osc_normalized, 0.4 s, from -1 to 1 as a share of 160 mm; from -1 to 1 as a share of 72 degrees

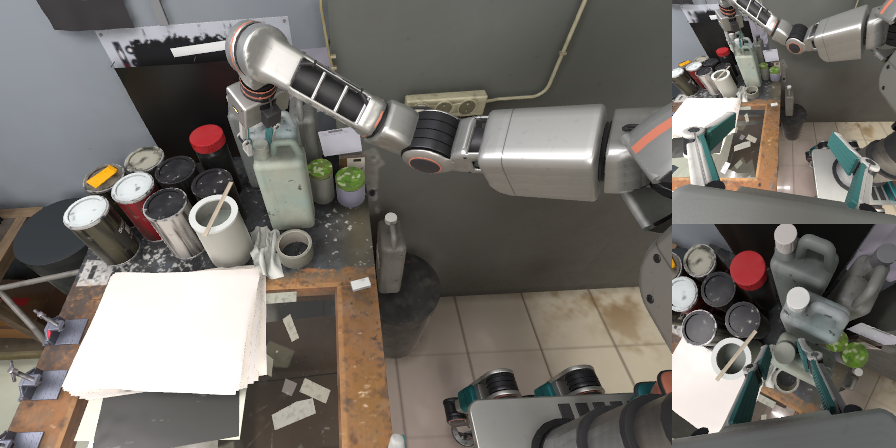R 700 -583 286, 23 -30 -93, -79 -61 1, 46. L 409 36 422, 3 -82 -57, -97 11 -20, 144. Camera 516 79 828, 3 -61 -79, -100 3 -6

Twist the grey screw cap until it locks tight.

[0.010, -0.007, 0.007, 0.003, 0.005, 0.168, 0.37, 0.000, 0.000, 0.000, 0.000, 0.000, 0.000, -1.00]
